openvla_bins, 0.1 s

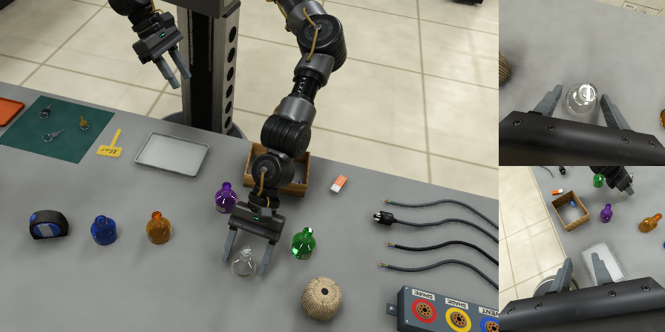R -165 -210 956, 45 77 45, -47 63 -62, 36. L -11 208 859, -30 95 12, -93 -32 17, 71. Camera 1613, 8 -66 -75

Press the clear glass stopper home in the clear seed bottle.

128 128 128 128 128 128 83 128 128 128 128 128 128 172
